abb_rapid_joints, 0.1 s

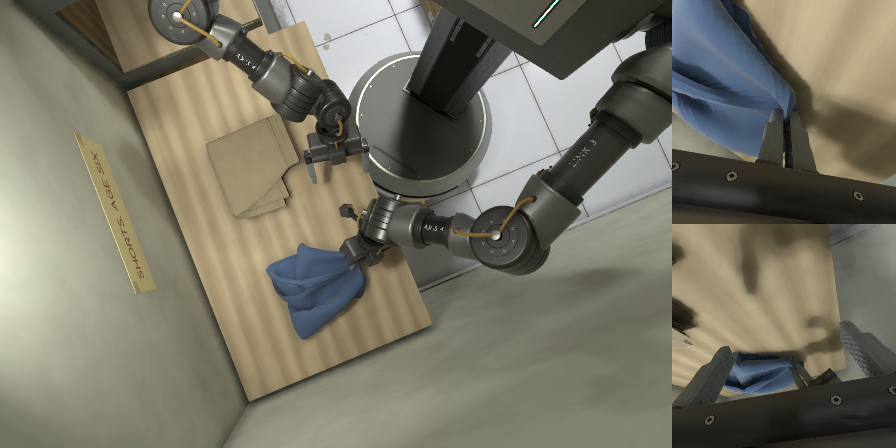R joints 67 29 -116 115 -27 -47 104, 425 -86 95, 36 36 -86, -70 71 1, 110. L joints 73 -1 -128 72 -43 -36 -137, 582 59 35, 51 3 -86, -74 52 -42, 4. Torso joints 890. Base. Camera 597 12 1226, -6 -4 -100, -54 84 0
T_ROB_R: MoveAbsJ [67.4,29.4,-115.8,115.3,-27.3,-46.7,104.0], vmax, fine, tool0;
T_ROB_R: g_MoveTo 110.0;
T_ROB_L: MoveAbsJ [72.7,-0.9,-128.0,71.7,-43.2,-35.5,-136.7], vmax, fine, tool0;
T_ROB_L: g_MoveTo 4.4;
Set_torso [890.1];
Set_base [0.0,0.0,0.0];

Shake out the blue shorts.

T_ROB_L: MoveAbsJ [75.3,-2.1,-125.6,72.7,-49.9,-34.2,-134.0], vmax, fine, tool0;
T_ROB_L: g_MoveTo 0.0;
Set_base [0.1,0.0,0.0];
